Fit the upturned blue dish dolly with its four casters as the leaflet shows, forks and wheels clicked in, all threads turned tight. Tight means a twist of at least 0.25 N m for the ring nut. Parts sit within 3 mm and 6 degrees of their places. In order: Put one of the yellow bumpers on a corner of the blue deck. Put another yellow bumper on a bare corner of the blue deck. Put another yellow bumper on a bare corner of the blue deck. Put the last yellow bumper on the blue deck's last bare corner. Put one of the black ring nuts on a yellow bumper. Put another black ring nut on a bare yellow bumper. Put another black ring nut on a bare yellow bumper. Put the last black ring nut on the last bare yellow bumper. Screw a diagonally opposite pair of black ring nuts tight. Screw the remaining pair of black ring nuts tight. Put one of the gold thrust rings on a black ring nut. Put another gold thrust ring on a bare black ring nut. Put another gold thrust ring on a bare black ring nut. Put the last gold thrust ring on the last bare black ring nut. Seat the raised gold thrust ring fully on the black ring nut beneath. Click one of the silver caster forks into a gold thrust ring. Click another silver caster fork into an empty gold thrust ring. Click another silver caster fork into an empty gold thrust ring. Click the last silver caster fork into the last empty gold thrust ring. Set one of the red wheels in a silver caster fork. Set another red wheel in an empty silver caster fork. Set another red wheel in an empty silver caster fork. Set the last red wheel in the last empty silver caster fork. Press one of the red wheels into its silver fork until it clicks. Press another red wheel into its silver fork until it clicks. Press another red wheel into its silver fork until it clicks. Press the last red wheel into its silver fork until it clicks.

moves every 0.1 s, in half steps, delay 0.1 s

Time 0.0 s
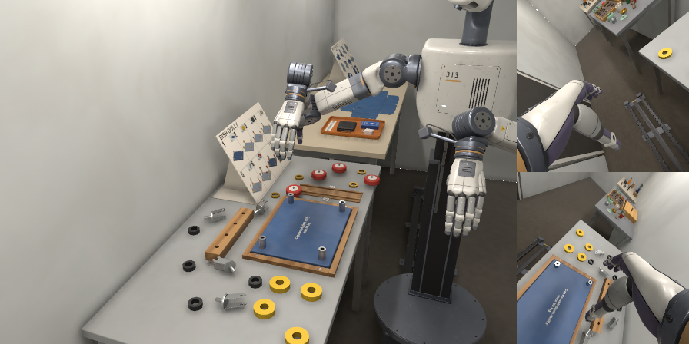C526 R519631556500600500461500408096t515488623i521606624m504606625r487607622l472604602e536631644 L605642471500600500538500592096t515512623i521394624m504394625r487393622l472396602e694619497

hold
R500494500 L500494500
R500484500e500482500 L500484500e500484500
R500472500e500470500 L500472500e500470500
R500468500e502468500 L500468500e500466500
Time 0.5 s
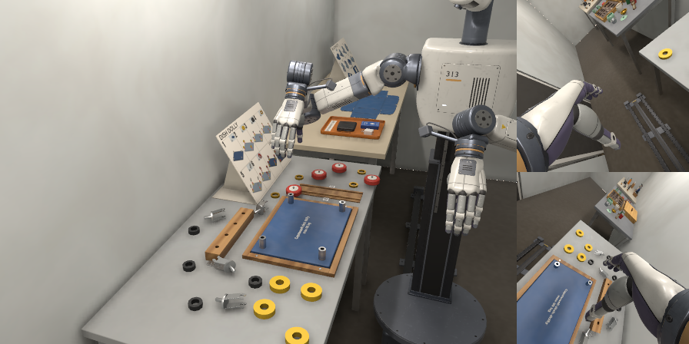C526 R518628555500600500461500408096t515488623i521606624m504606625r487607622l472604602e536628644 L605639471500600500538500592096t515512623i521394624m504394625r487393622l472396602e694617497

Re502482500
L500494500
R500500500
hold
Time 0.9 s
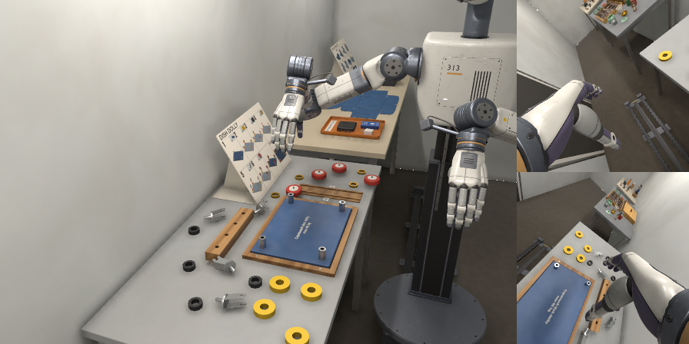C526 R519626556500600500461500408096t515488623i521606624m504606625r487607622l472604602e536626644 L605637471500600500538500592096t515512623i521394624m504394625r487393622l472396602e695614497

hold
hold
R500500500 B500500499
B502500495
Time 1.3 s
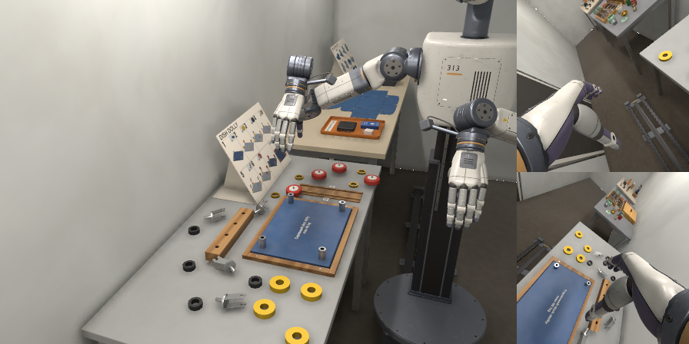C526 R519625556500600500461500408096t515488623i521606624m504606625r487607622l472604602e536626644 L605637471500600500538500592096t515512623i521394624m504394625r487393622l472396602e694614497

B504500489
B507500481
B509500474
B512501466
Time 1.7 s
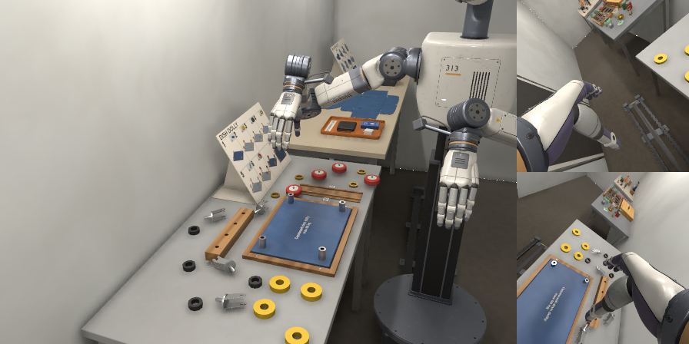C526 R515625561500600500456500410096t515488623i521606624m504606625r487607622l472604602e537626648 L597637472500600500543500590096t515512623i521394624m504394625r487393622l472396602e688614494

B514502460
B517502453
B520502448
B523503442
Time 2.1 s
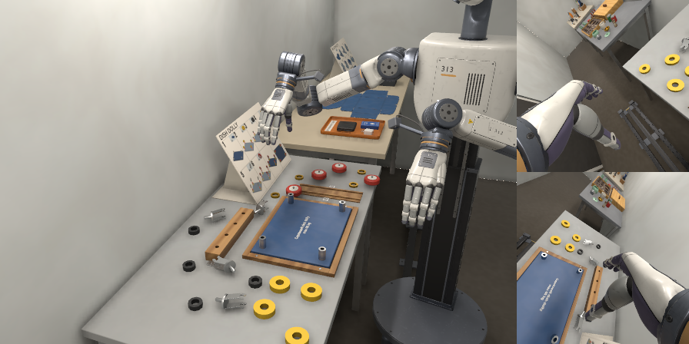C526 R509625572500600500447500415096t515488623i521606624m504606625r487607622l472604602e539626655 L581637475500600500553500585096t515512623i521394624m504394625r487393622l472396602e675614488

B525505437
B528508432
B530510427
B532511423
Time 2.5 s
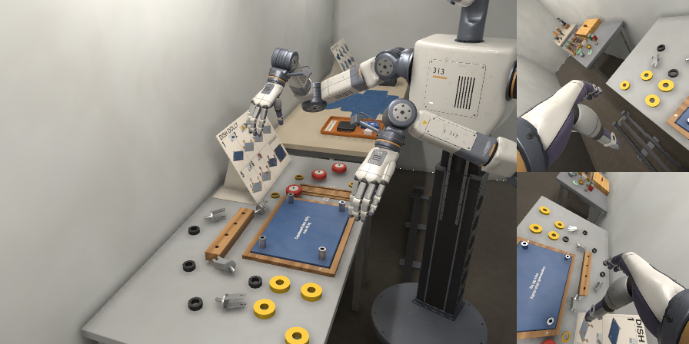C526 R501626591500600500432500427096t515488623i521606624m504606625r487607622l472604602e546626667 L553637482500600500567500574096t515512623i521394624m504394625r487393622l472396602e650614478

B533513420
B534517418
B535520415
B534522414
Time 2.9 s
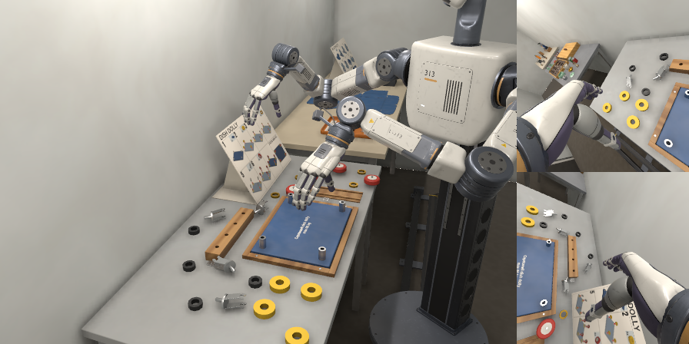C526 R499626617500600499415500447096t515488623i521606624m504606625r487607622l472604602e564626679 L521637498500600500585500553096t515512623i521394624m504394625r487393622l472396602e609614468

B533524413
B532527411
B530529411
B528530413
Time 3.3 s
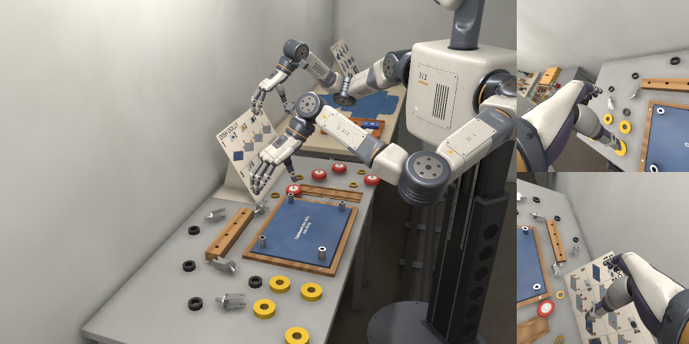C526 R507626638500600500405500470096t515488623i521606624m504606625r487607622l472604602e586626682 L498637518500600500595500530096t515512623i521394624m504394625r487393622l472396602e576614466

B526531413
B522532415
B519532418
B516531422
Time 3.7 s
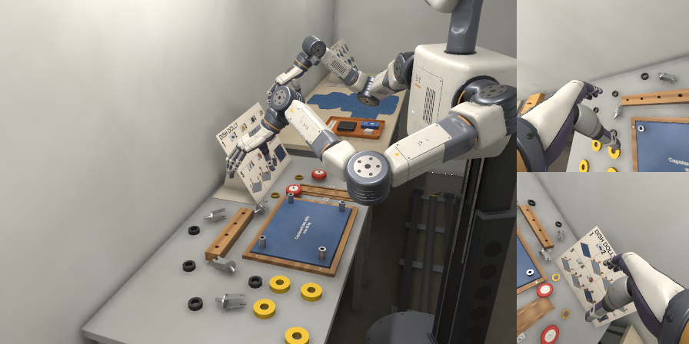C526 R521626653500600500400500492096t515488623i521606624m504606625r487607622l472604602e605626679 L486637537500600500600500509096t515512623i521394624m504394625r487393622l472396602e554614470

B514530425
B512528427
B509526432
B506524438
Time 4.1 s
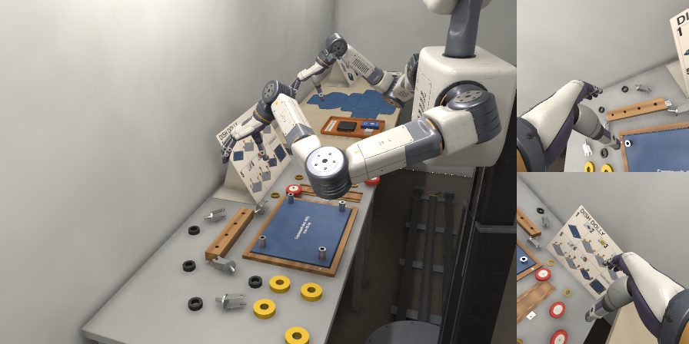C526 R544626665500600500401500516096t515488623i521606624m504606625r487607622l472604602e634626669 L482637561500600500599500485096t515512623i521394624m504394625r487393622l472396602e530614481

B504522443
B503519449
B503516455
B502513462
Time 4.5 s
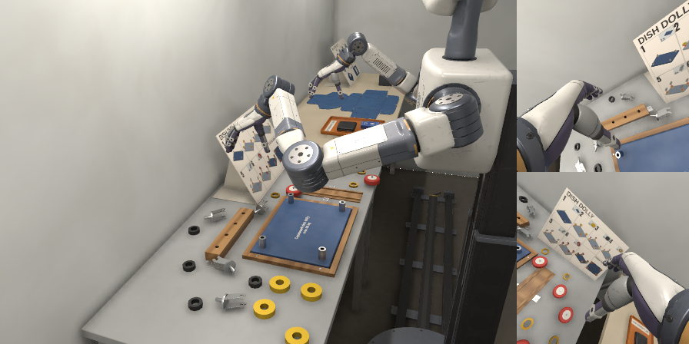C526 R560625669500600500404500529096t515488623i521606624m504606625r487607622l472604602e648626662 L485637574500600500596500471096t515512623i521394624m504394625r487393622l472396602e521614487

B500511469
B500509476
B500506482
B500503489
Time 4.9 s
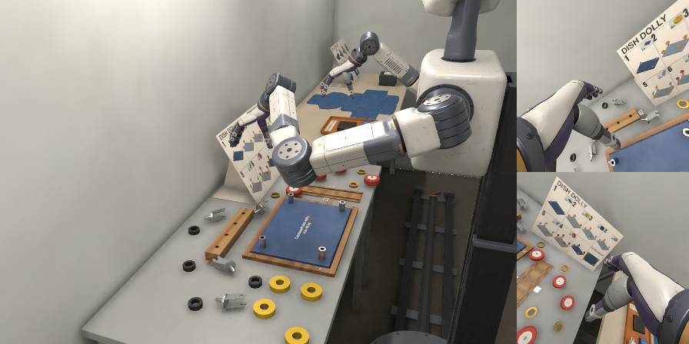C526 R571626671500600500407500537096t515488623i521606624m504606625r487607622l472604602e658626656 L488637583500600500593500463096t515512623i521394624m504394625r487393622l472396602e516614494

hold
hold
hold
hold
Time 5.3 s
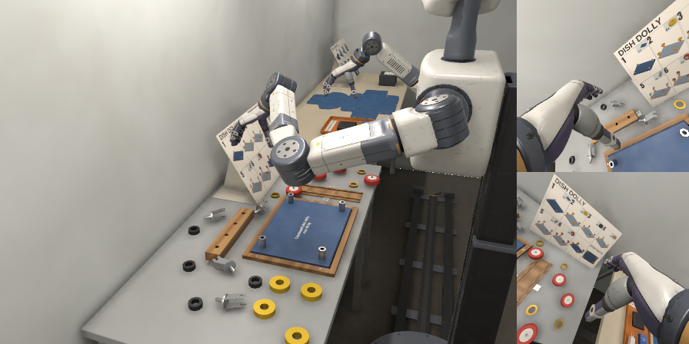C526 R572626672500600500408500538096t515488623i521606624m504606625r487607622l472604602e661626655 L488637585500600500593500462096t515512623i521394624m504394625r487393622l472396602e515614495

hold
Lm500503500
Li498500500m500520498r500513502l500503502
Li496500500m500547483r501546492l502524507
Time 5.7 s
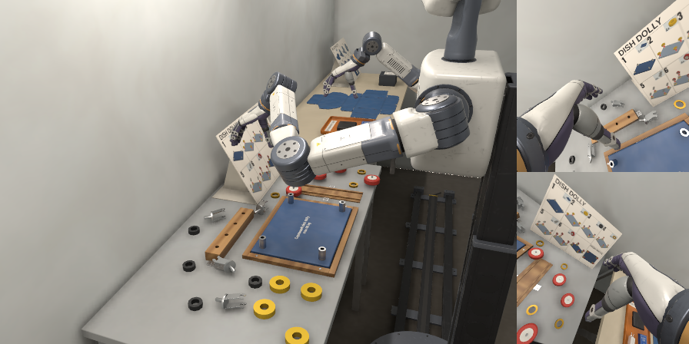C526 R572626671500600500408500538096t515488623i521606624m504606625r487607622l472604602e661626655 L488637584500600500593500462096t515512623i521394624m504399625r487395622l472396602e515614495

Li495500500m502557459r502562468l506556494
Li496500500m502541454r502552450l507562465
Lm502517466r501522455l505540454
Lr501505476l502511463
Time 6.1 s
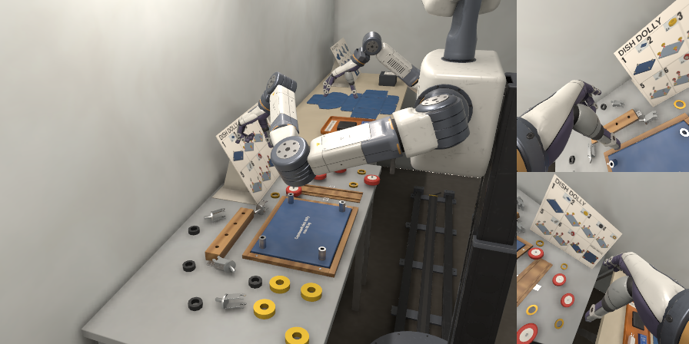C526 R572625671500600500408500538096t515488623i521606624m504606625r487607622l472604602e661626655 L488637584500600500593500462072t515512623i516395624m506455583r489459584l478459586e515614495

Lm500501495l500500487
Lt500498501i500504501m500500498r501500495l500499494
R500520496498500496500 L504500480500516500500t500488501i500517501
R499548490497500492500 L509500453500538500500
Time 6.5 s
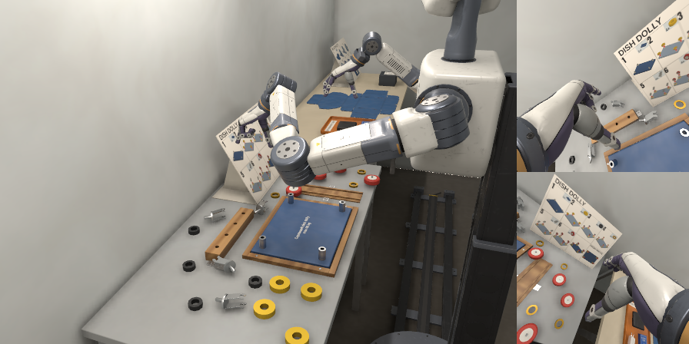C526 R572626672500600500408500538096t515488623i521606624m504606625r487607622l472604602e661626654 L488637584500600500592500462070t515511623i515397625m506456574r490460568l478461561e515614495

R498578484495498487500 L513502419500562500500t500487501
R496598477494498483500 L517502399500578500500
R499608476494498481500 L518508387500586500500t500495499
R498610478494498481500 L520518387500590498500t500499500i500507500
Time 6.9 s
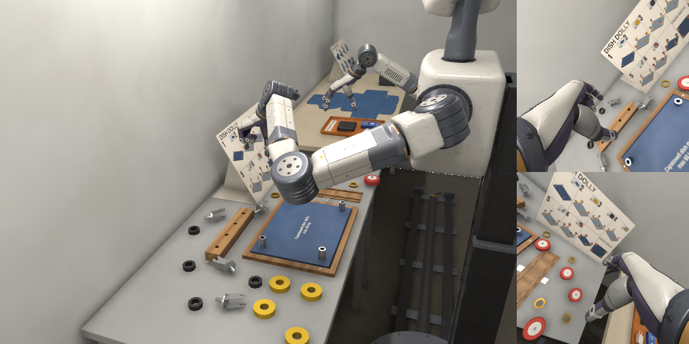C526 R572641668509600496408510537096t515488623i521606624m504606625r487607622l472604602e662629652 L491637569499600500569500428048t515497625i515412625m506456574r490460566l478461560e514616477

R500602482494498483500 L520532387500592498500t500503500i500500501
R500590484494500485500 L520542387500592498500t500499500
R499570488495500489500 L520554387500590498500
R497554488497500492500 L519570391500588498500
